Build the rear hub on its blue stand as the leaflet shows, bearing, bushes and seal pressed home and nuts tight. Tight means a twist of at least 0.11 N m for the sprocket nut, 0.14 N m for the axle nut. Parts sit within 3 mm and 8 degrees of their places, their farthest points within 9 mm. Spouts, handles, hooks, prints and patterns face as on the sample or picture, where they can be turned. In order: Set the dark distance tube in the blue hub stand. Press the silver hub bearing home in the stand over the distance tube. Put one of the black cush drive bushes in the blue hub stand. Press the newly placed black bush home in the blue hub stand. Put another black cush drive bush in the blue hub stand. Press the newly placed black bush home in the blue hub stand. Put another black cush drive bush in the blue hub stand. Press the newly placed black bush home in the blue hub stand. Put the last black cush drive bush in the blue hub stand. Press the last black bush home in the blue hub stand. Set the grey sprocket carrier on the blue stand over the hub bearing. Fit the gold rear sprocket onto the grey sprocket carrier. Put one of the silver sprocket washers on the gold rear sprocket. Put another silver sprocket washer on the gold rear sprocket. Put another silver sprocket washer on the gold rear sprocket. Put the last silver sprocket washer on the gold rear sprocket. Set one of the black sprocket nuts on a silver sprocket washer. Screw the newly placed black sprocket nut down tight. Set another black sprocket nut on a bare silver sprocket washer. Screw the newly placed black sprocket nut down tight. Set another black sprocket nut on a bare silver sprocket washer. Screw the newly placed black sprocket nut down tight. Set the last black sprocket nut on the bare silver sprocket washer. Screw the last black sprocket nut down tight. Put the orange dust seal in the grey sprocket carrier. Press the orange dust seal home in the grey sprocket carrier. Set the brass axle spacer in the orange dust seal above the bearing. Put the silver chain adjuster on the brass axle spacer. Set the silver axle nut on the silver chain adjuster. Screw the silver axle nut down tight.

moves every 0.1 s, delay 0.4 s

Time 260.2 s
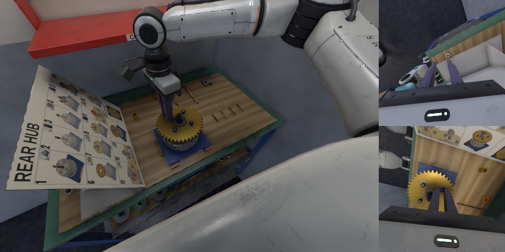C552 R482592331500600500458500591013e556517325 L394572267510599501485500599036e370525196 E476552

R500500500500497500500
R500500500500486500500
R500500500500473500500
R500500500500460500500
R500500500500451500500e500504501
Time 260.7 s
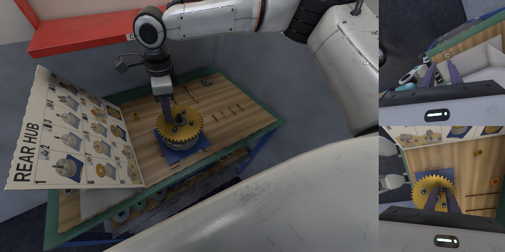C552 R482592331500600500478500598026e557516325 L394572267510599501485500599036e371525196 E476552

R500500500500447500500
R500500500500447500500
R500500501500447500500e501505501
R500500501500447500500
R500500500500447500500
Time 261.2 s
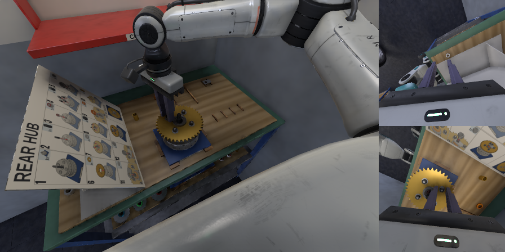C552 R482592331500600500421500561026e557518325 L394572267510599501485500599036e371525196 E476552

R500500500500447500500e501501500
R500500500500446500500
R500500500501446500500
R500500500501447500500
R500500500500447500500e500501500
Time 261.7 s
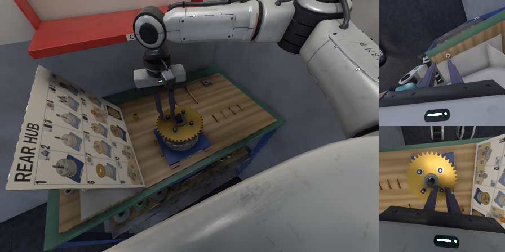C552 R482592331500600500411500455026e557521326 L394572267510599501485500599036e370525196 E476552

R500500500500447500500
R500500500500447500500
R500500500500447500500
R500500500500446500500e500501500
R500500500501446500500
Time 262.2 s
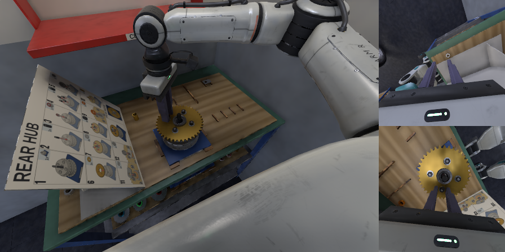C552 R482592331500600500482500402026e557523326 L394572267510599501485500599036e370525196 E476552

R500499500501448500500
R500500500500456500500
R500500500500467500500
R500500500500481500500
R500500500
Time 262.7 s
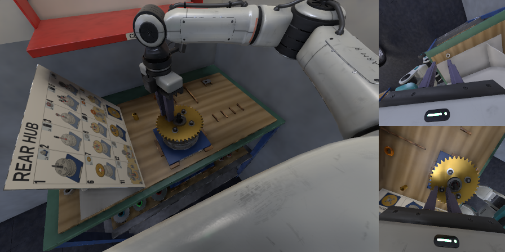C552 R482591331500600500581500441026e557525327 L394572267510599501485500599036e371525196 E476552

hold
R500500500500501500474
hold
hold
hold
